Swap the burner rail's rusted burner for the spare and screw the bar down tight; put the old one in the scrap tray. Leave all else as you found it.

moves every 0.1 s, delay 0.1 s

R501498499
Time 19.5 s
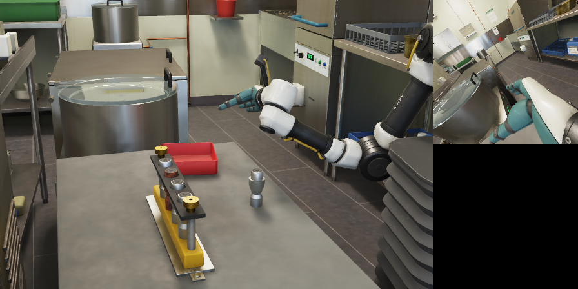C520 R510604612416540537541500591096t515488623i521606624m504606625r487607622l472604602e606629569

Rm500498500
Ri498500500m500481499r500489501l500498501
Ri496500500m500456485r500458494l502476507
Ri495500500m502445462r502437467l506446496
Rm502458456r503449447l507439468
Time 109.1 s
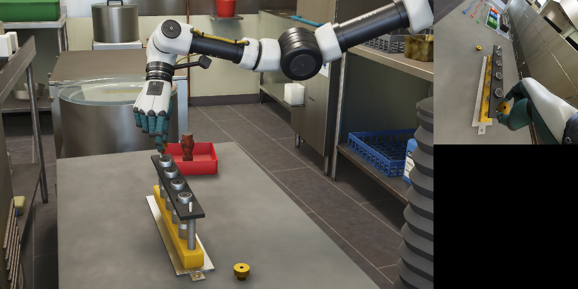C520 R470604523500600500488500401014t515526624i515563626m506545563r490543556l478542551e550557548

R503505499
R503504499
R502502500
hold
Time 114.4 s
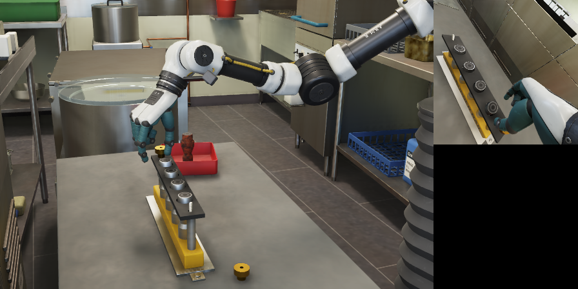C520 R466606513501600500433500426029t520516625i515574626m506544574r490541566l479539560e556569546

R490498517500490501500t495504500
R501498523500489501500t494501500
R511499523500489500500t494496500
R521500515500490500500t496492500
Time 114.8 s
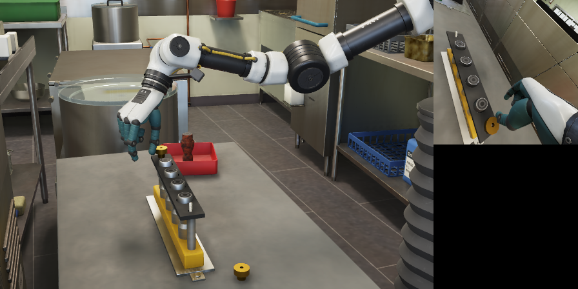C520 R462606518500600500445500416017t515528624i515574626m506544574r490541566l479539560e553563548

R526500506500491500500t500490501
R523498504500494500500t502492501
R514497506500495500500t504496500
R505497506500488500500t502500500
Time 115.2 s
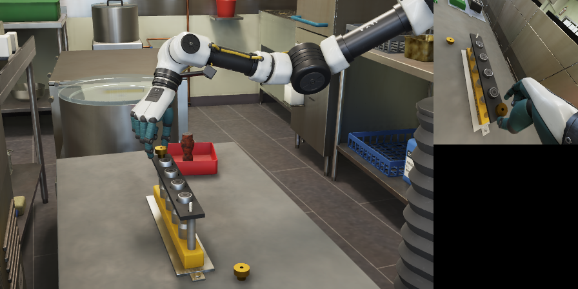C520 R470606522500600500454500411028t513517625i515574626m506544574r490541566l479539560e557567557

R501498503500479499500t502503500
R500498500500474500500t501503500
R502498498500478500500
R503497499500488500500
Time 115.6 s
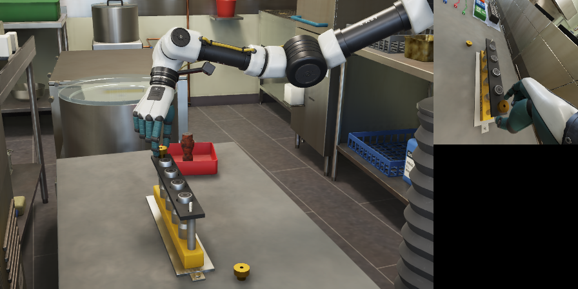C520 R470607523500600499481500402026t515519624i515574626m506544574r490541566l479539560e550558549

hold
hold
hold
hold
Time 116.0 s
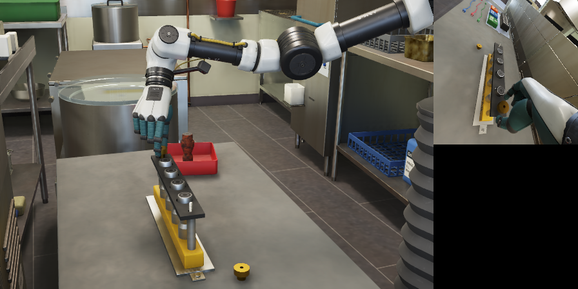C520 R470606523500600499487500401026t515519624i515574626m506544574r490541566l479539560e549556547

hold
hold
hold
R503498499500501501500t500505500i500494500
R503499499501503501500
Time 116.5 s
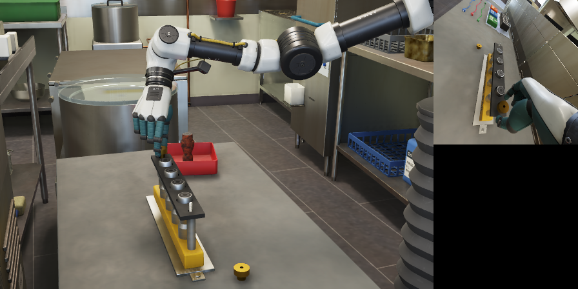C520 R470606523500600500487500401024t515520624i515573626m506544574r490541566l479539560e550557548

R502500499501504501500i500494500
R502499500t500504500i500494500
Rt500504500i500494500
Rt500504500i500494500
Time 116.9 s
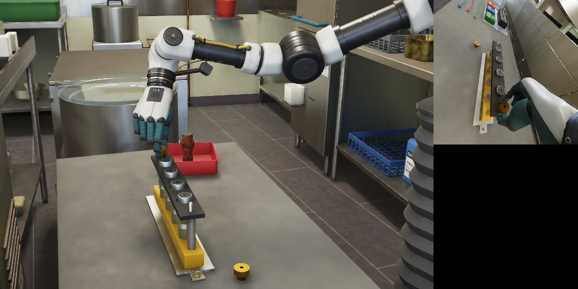C520 R470607523499600500483500401016t515525624i515567626m507544574r490541566l479539560e551559549

Rt500501500i500497499
Rt501513496i502485495m500500499r500500499l500500498
Rt503526491i505473489m500500497r500500497l500500497
Rt504534486i507466484l501500497
Rm500500497r500500497l501501497
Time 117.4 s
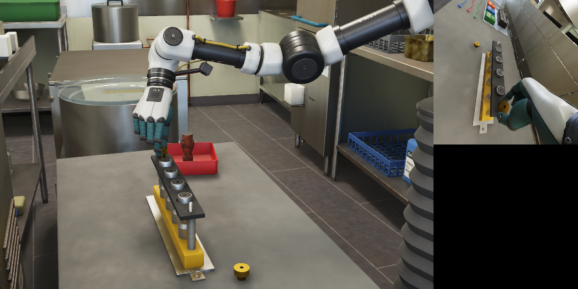C520 R470607523499600500483500401012t515528624i517564625m507544572r490541564l479539558e551559549

Ri505467484m500500497r500500497
R502497500500507500500m500500497l500500498
R502498500500520500500m500500497r500500497l500500498
R502497500500529500500
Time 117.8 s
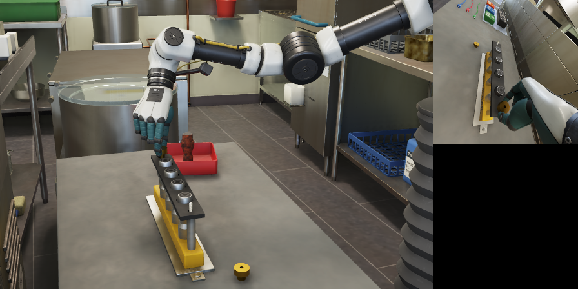C520 R470607523500600500477500403011t514528624i515563625m507544569r490541561l479540555e554563553

R503497500500532500500m500500497r500501497l500501498
R502498500500533500500
R502497500500533500500
R502497500500533500500t507532487m500500497r500501498l500501498
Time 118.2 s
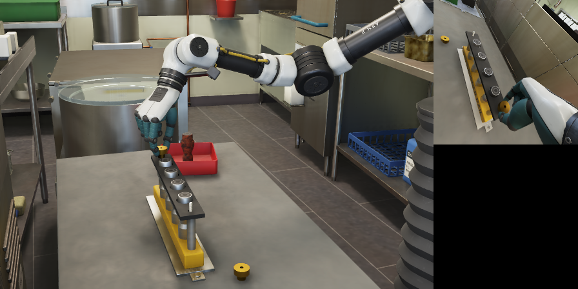C520 R470607523500600500437500423011t513528624i515564625m507544566r490541558l478541553e562571560

R503498500500533500500
R503498500500533501500
R503498500501533500500
R503498500501533500500
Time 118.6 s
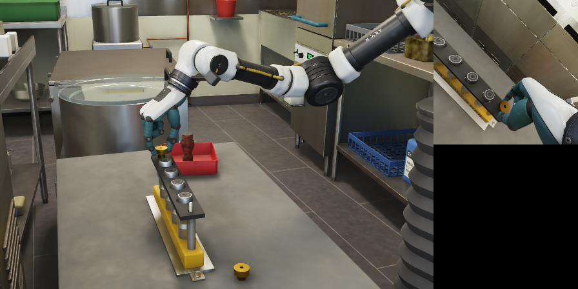C520 R470607523500600500409499459011t514529624i515564625m507544563r490542556l478541551e567578558

R503498500501533500500
R503497500501533500500
R503498500500533499500
R503498499500533499500
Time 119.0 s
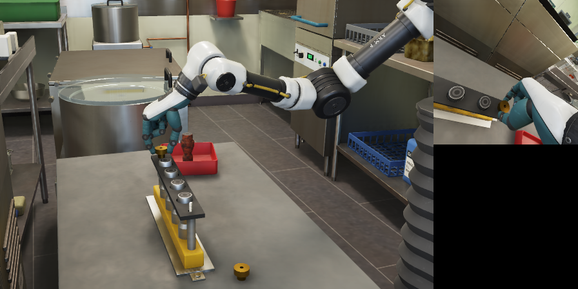C520 R470607523500600500400500504011t514529624i515564625m507544563r490542556l478541551e568582548

R503498499501533499500
R503498499501533499500
R503498499501533499500
R503498499501534499500t510531487m500501500r500501500
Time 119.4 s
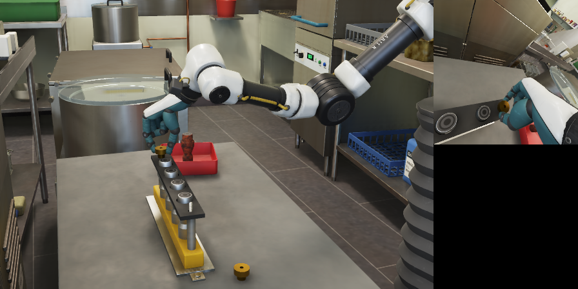C520 R470607523500600499412500548010t511529623i515564625m507544563r490542556l478541551e566580535

R504498499501533499500
R504497499501527499500
hold
R504497498500505499500t513531487
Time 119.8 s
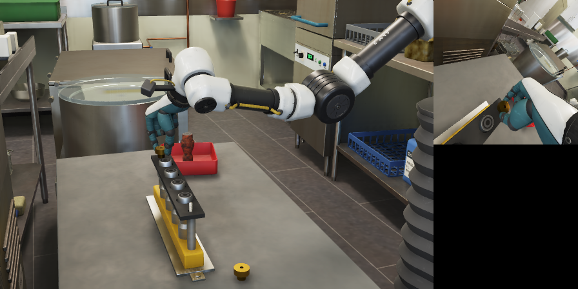C520 R470607523500600500437500578010t510529623i515564625m507545563r490543556l478541551e563575526

hold
hold
R503498498t510524491i504475490
R503499498t503509498i501491498
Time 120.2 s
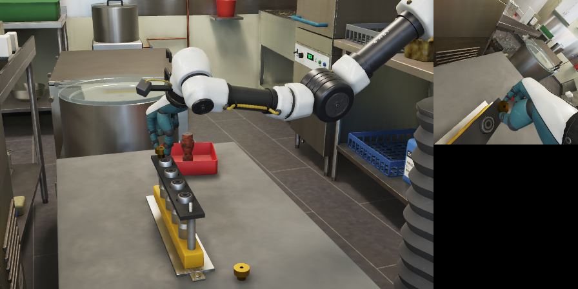C520 R470607524500600500438500579011t511529623i515564625m507545563r490543556l478541551e562575526

Rt500499500i500501500
R503498498t500497500i500503500
Rt500495500i500504500
R502496499t502484500i500514499m500499505r500499502l500500503
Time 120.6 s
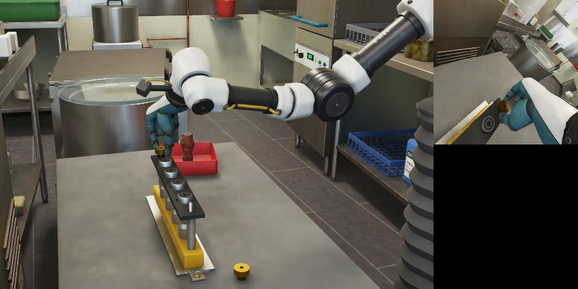C520 R470607523500600500439500579014t510527623i515568626m507545563r490543556l478541551e562575526

R502489500t503487501i500515499m500499506r500498506l500499503
R502481499500498500500t504491501i501510500m500500506r500499504l501498506
R506474497500492500500i500502500m499500506r500499503l501499503
R512472493500486500500t502500500i500498500m499500505r500500502l500500503
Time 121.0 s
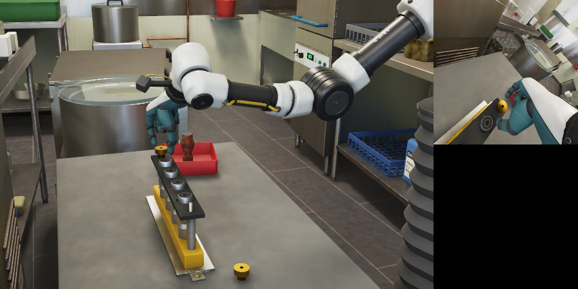C520 R471602523500600500437500578035t513514624i515582625m507544569r490541561l478540556e562575526

R520477487500482500500l500500502
R525485482500481500500m500500502r500500502
R528492478500480500500r500500502
R528497476500480500500l500500501
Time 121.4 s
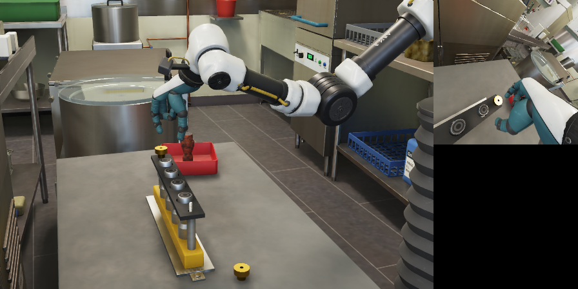C520 R479595517500600500420500560033t515514624i515580625m506544574r490541563l478540558e568581529

R527501475500480500500r500500502
R527504475500480500500
R526506475500481500500
R525508474500480499500r500499501l501499501
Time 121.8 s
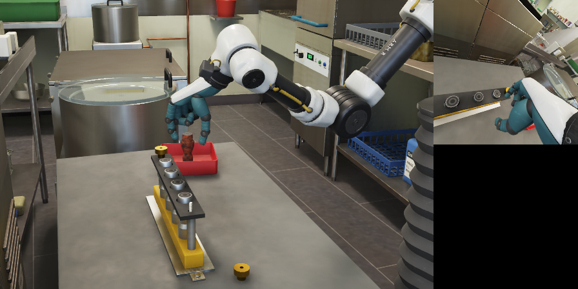C520 R489596508500600501406500535033t515514624i515580625m506544574r490541565l478540559e577589529

R523509474500480499500
R522510473500480500500
R521511472499480500500
R520511472499481500500
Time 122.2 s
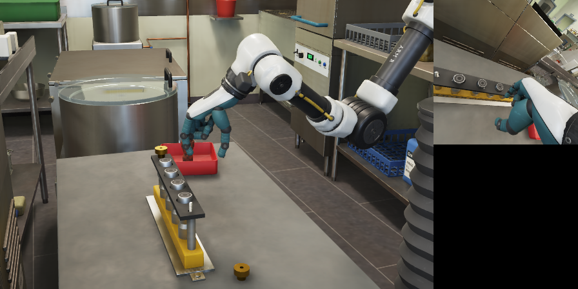C520 R498600497500600501400500507033t515514624i515580625m506544574r490540566l479539560e585593526

R519512473500481500500
R518514472500480500500
R517514471500480500500
R516514471499480500500
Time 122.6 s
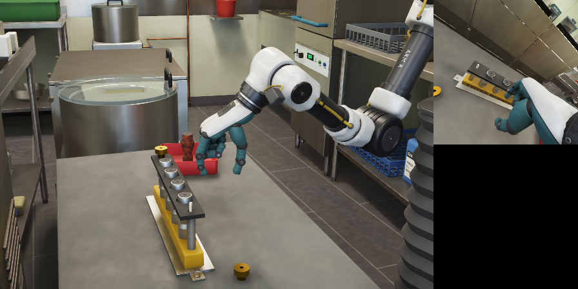C520 R506606486500600501402500479033t515514624i515580625m506544574r490540566l479539560e592596522

R515515471499480500500
R513516471500480500500
R511516471500481500500
R510516471500481500500
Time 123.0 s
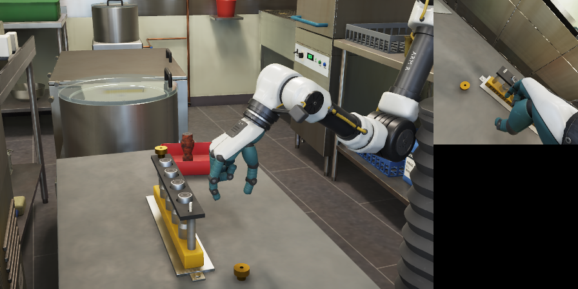C520 R511613474500600501412501453033t515514624i515580625m506544574r490540566l479539560e597597517

R509517470499480500500
R508517470499480500500
R506517470499481500500
R504517470500481500500
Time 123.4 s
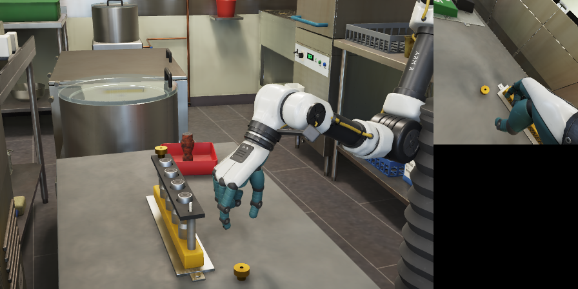C520 R514621462500600501428501430033t515514624i515580625m506544574r490540566l479539560e597596513

R503517471500481501500
R501515473499482501500
R500512479499486500500
R500508486500491500500
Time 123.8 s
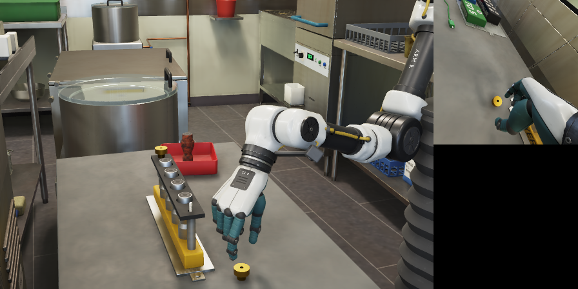C520 R515628450500600500449500414033t515514624i515580625m506544574r490540566l479539560e594592508

R500503493500495500500
hold
hold
hold
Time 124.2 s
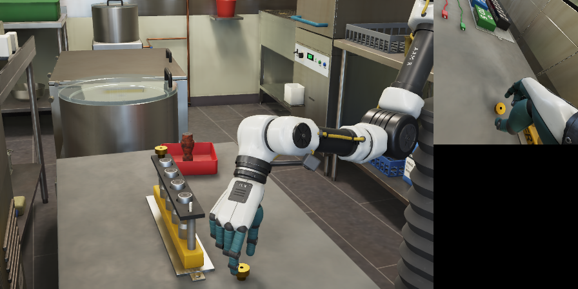C520 R515630447500600500455500411033t515514624i515580625m506544574r490540566l479539560e592591508

hold
hold
hold
R500499499
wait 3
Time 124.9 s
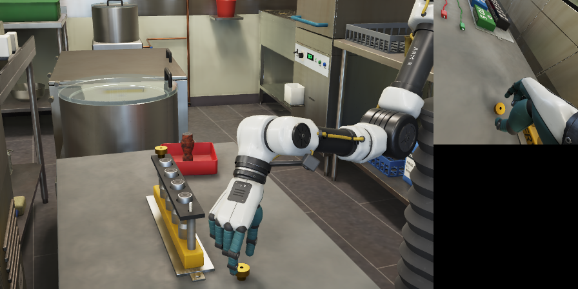C520 R514630447500600500455500411033t515514624i515580625m506544574r490540566l479539560e592591507

R501503500t500505500i500495500
R501508500
R501511500i500495500
R502510500t500504500i500496500
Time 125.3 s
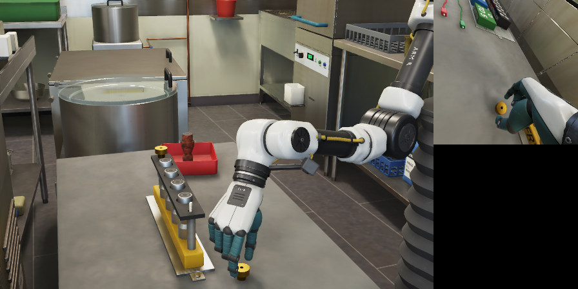C520 R514633447500600501455501411026t515519624i515575625m506544574r490540566l479539560e592591508

R502506500i500496500
Rt500503500i500496500
Rt500504500i500496500
Ri500496500
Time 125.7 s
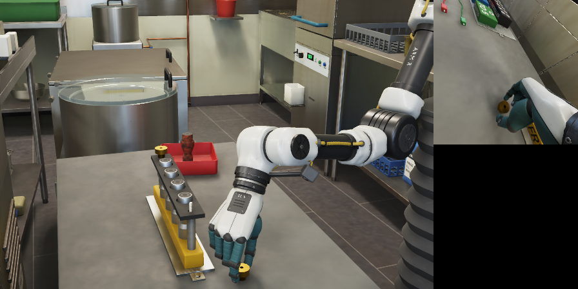C520 R514635447500600500455500411021t515522624i515571625m506544574r490540566l479539560e592592508

Rt500504500i500496500
Rt500504500i500496500
Rt500504500i500496500
Rt500504500i500496500
Rt500503499i500497499
Rt501507498i501493498m500500498r500501498l500501498
Rt501511497i501490497m500500497r500500497l501500497
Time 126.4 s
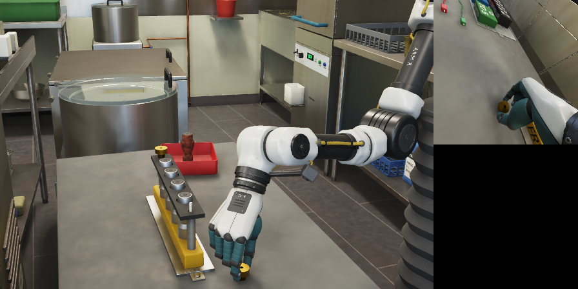C520 R514635447500600500455500411014t515526624i515567625m506544574r490540566l479539560e592592508

R501494500m500500497
R501487500500499500500t500511497i501489497m500500497r500500497l501500497
R499476500500495501500m500500497r500500497
R496464502500490501500m500500497l500500498
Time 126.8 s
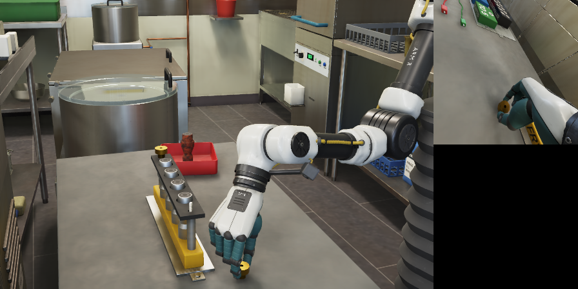C520 R514633447500600500456500410013t515528624i515566625m506544570r491540562l480539556e592591508

R490454504500486500500t502511497i502488497m500500497r500500497l500500498
R484450507500484500500m500500497l500500498
R479451510500483500500m500500497r499500497l500501498
R474453513500482500500m500500497r499501498l500501498
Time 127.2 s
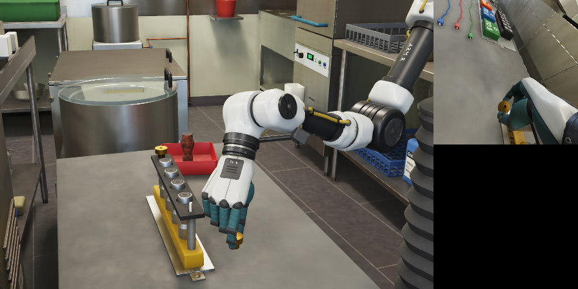C520 R509615449499600500474500403013t515528624i516566625m506544566r491540559l479539553e579584509

R470457514500483499500
R468463514500484499500m500501498r500501499l500501499
R472475513500487500500
R479488511500490500500r500501499l500501499
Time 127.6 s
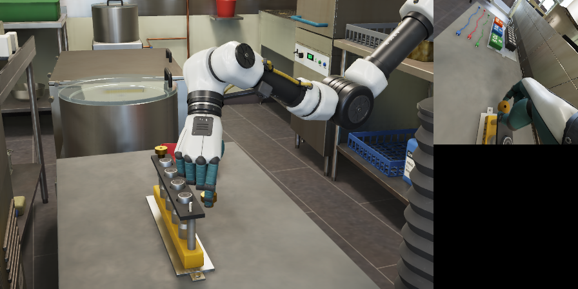C520 R496600455500600500497500400013t515528624i516566625m506545563r490541557l479541552e563569510

R488501507500494500500
R495508502
R500509500500499501500r500502499
R502504500
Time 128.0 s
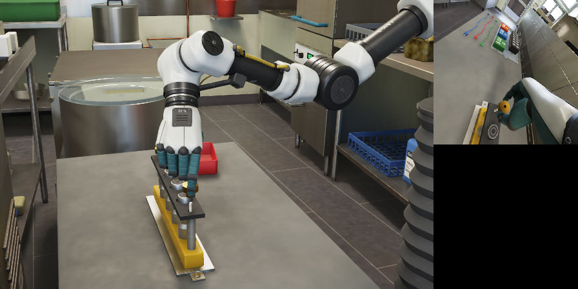C520 R491601457500600500505500400013t515528624i516566625m506545563r490542556l478541551e560565510

R502500500
hold
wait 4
R503497500
hold
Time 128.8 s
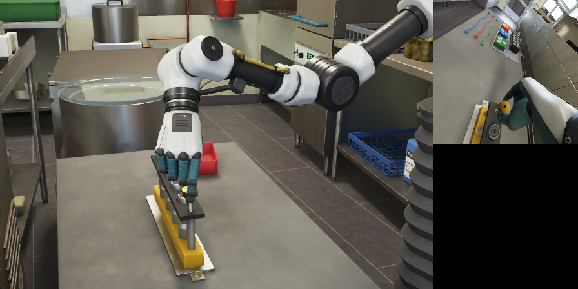C520 R491602457500600500505500400013t515528624i516566625m506545563r490543556l478542551e560565510

hold
hold
R502499500
R502500500
R502502500
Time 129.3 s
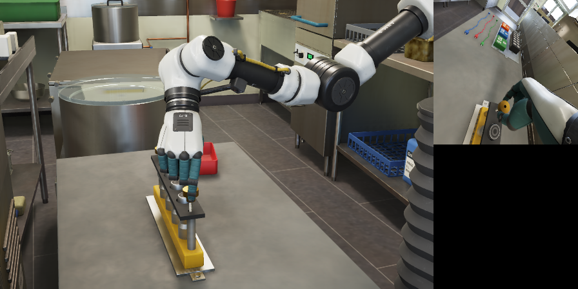C520 R492602457500600500505500400013t515528624i516566625m506545563r490543556l478542551e560566510

R502504500
R502505500
R502505500
R502505500
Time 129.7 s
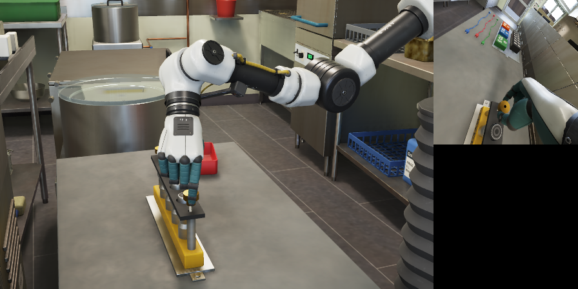C520 R492604457500600500505500400013t515528624i516566625m506545563r490543556l478542551e561566510

R502505500
hold
hold
hold
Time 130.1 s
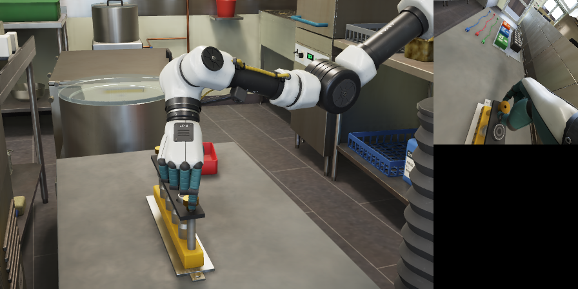C520 R492606457499600500505500400013t515527624i516565625m506545563r490543556l478542551e561567510

R501499500500519500500
R501499499500537500500t501513497i501488496
R503499499500549500500
R502499499500554500500
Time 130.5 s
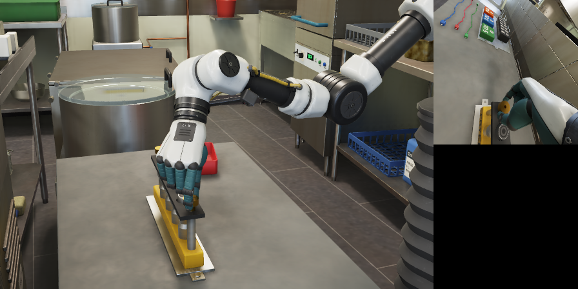C520 R492606457500600500464500407013t515528624i515565625m506545563r490543556l478542551e568576512

R501499499500557500500
R501499499500557500500
R501499499501558501500
R501499500501557501500
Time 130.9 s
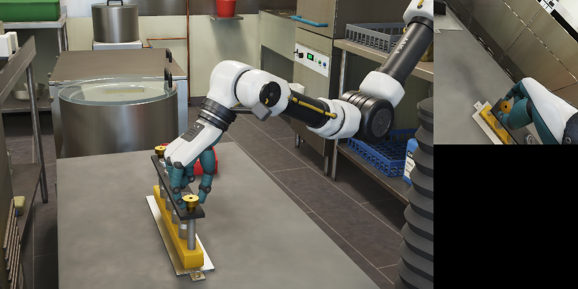C520 R492607457501600500408501460012t514528624i515566625m506545563r490543556l478542551e580582503

R502498499501544501500
R502498500501523501500
hold
hold
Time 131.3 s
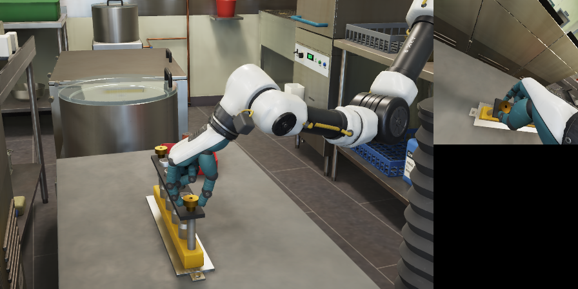C520 R491607457500600500400500499012t515529624i515566625m506545563r490543556l478542551e583580497

R501498500t502510498
R496498500t501505499i501494499
R490497499500499500500t499500500i500501500
R487496493500496500500t500499499i500504500
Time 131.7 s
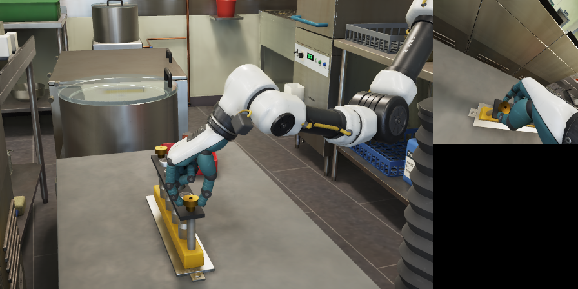C520 R490606457500600501400500498016t514524625i515564624m506545563r490543556l478542551e581578496

R485497486500492500500t500500499i499507500
R482498486500490501500t502501499i500506500m500499503r500498502l500499501
R480498493500489501500i500505501m500500506r500499504l500499503
R482497505500489501500m500500506r500498507l501497504
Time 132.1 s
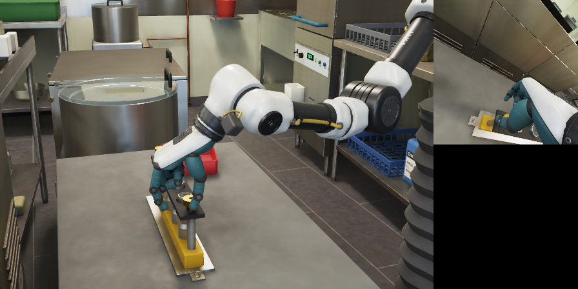C520 R483606452501600501401501486024t517520624i515572625m506544566r490542558l478541552e576572495

R489497513499489501500t498500500i500502501m500500506l501499505
R498497518500489501500i500501500m500499505r500500504
R508498517500489500500t495497501m500499504r500500502l500500503
R517499511500489500500t495493501m500500502r500500502
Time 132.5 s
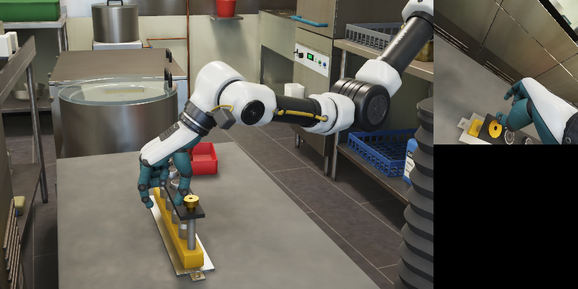C520 R481606457500600501404500471018t516526623i515574625m506544573r490541564l479539557e574575501

R522500502500489500500t497491501m500500502l500500502
R522500490500489500500t500491501r500500502
R517499481500490500500t503493501r500499501
R508499477500490500500t505497500
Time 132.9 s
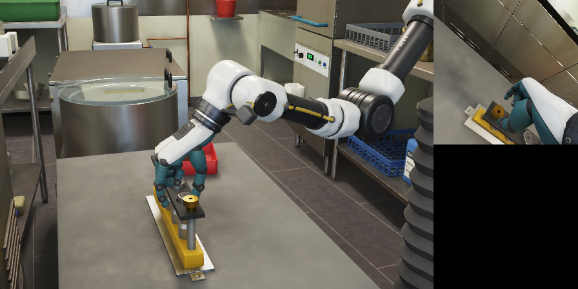C520 R488606456500600501409500458030t509514624i515574625m506543574r490541566l478539559e578579502

R498498478500489500500t506502500
R488498484500489500500t505505500
R483498493499490500500t503507500
R484498504499490500500t501507500
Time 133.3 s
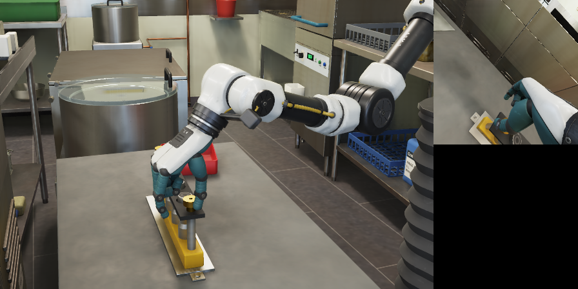C520 R485607448500600501417500445029t518515625i515574625m506543574r490540566l479539559e573573499

R489498513500489500500t498506499
R498498518500489501500t495503499
R507499519500489501500t494499500
R518500513500489500500t495495501
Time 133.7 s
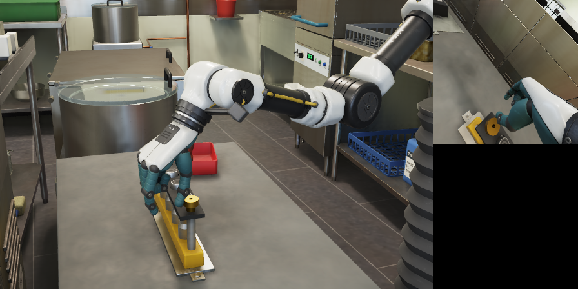C520 R482606454499600500426499433017t515528623i515574625m506543574r490540566l479539559e570574504

R524500505500489499500t498491501
R524500493500490499500t501490501
R521499484500490500500t506492501
R513499477500489500500t508498501
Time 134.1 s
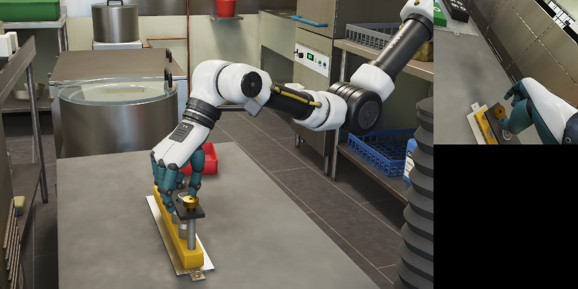C520 R490606454500600500436500423032t509513624i515574625m506543574r490540566l479539559e573578506

R504499476500489500500t508504501
R491499483500490500500t505507500
R484499492500490500500t502507500
R483498505500490500500t499505500
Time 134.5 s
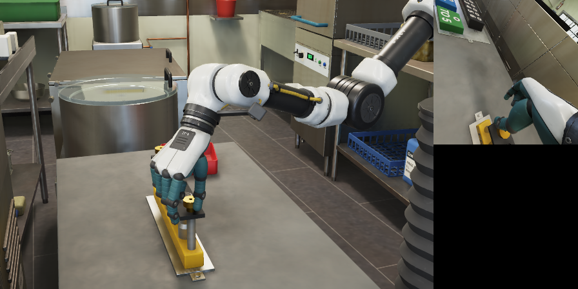C520 R488607446500600501449501414027t520517625i515574625m506543574r490540566l479539559e569571502

R487497514500490500500t496503500
R497498520500489500500t495500500
R508499522500489501500t495496500
R519500517500489500500t497494500
